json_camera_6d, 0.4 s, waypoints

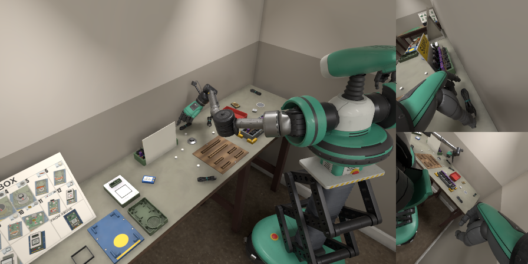R 866 -211 1298, 0 78 63, -87 -30 38, 3, tips 15 34 124, 16 60 125, 6 43 74, -10 40 66, -22 39 60. L -69 -71 1555, -25 57 78, 71 -44 55, 69, tips 15 10 124, 15 -104 124, 6 -43 74, -10 -40 66, -21 -39 59. Base. Camera 964, 0 -78 -62
{"right": {"position": [0.866, -0.211, 1.298], "rotation": [-0.486, 0.549, -0.680, -0.874, -0.301, 0.382], "gripper": 0.003, "thumb": [0.015, 0.034, 0.124], "index": [0.016, 0.060, 0.125], "middle": [0.006, 0.043, 0.074], "ring": [-0.010, 0.040, 0.066], "little": [-0.022, 0.039, 0.060]}, "left": {"position": [-0.069, -0.071, 1.555], "rotation": [-0.656, -0.695, 0.294, 0.711, -0.438, 0.550], "gripper": 0.069, "thumb": [0.015, 0.010, 0.124], "index": [0.015, -0.104, 0.124], "middle": [0.006, -0.043, 0.074], "ring": [-0.010, -0.040, 0.066], "little": [-0.021, -0.039, 0.059]}, "base": [0.000, 0.000, 0.000]}

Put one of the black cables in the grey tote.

{"right": {"position": [0.866, -0.211, 1.298], "rotation": [-0.486, 0.548, -0.680, -0.874, -0.301, 0.382], "gripper": 0.003, "thumb": [0.015, 0.034, 0.125], "index": [0.016, 0.060, 0.125], "middle": [0.007, 0.043, 0.074], "ring": [-0.010, 0.040, 0.066], "little": [-0.021, 0.039, 0.060]}, "left": {"position": [-0.069, -0.041, 1.583], "rotation": [-0.657, -0.695, 0.291, 0.708, -0.437, 0.554], "gripper": 0.069, "thumb": [0.015, 0.010, 0.123], "index": [0.015, -0.104, 0.125], "middle": [0.006, -0.043, 0.074], "ring": [-0.010, -0.040, 0.066], "little": [-0.021, -0.039, 0.059]}, "base": [0.000, 0.000, 0.000]}
